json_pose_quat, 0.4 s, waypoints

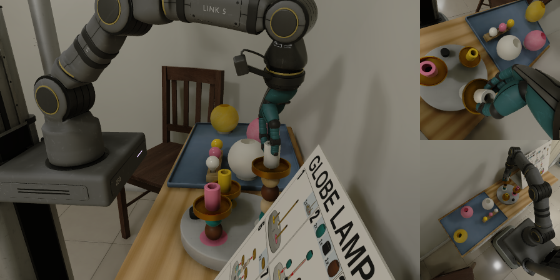R 524 -153 187, 7 -42 -90, -16 89 -43, 25, tips 13 20 104, 18 58 105, 3 58 105. Base. Camera 479 -659 410, -12 92 -38, 99 12 -3
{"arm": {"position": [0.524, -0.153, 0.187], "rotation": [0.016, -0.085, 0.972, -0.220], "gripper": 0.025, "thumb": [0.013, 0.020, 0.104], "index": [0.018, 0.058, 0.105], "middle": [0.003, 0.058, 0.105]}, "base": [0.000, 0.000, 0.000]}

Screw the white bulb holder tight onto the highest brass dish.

{"arm": {"position": [0.526, -0.154, 0.188], "rotation": [-0.085, 0.381, 0.897, -0.207], "gripper": 0.011, "thumb": [0.015, 0.043, 0.096], "index": [0.017, 0.042, 0.100], "middle": [0.003, 0.049, 0.102]}, "base": [0.000, 0.000, 0.001]}
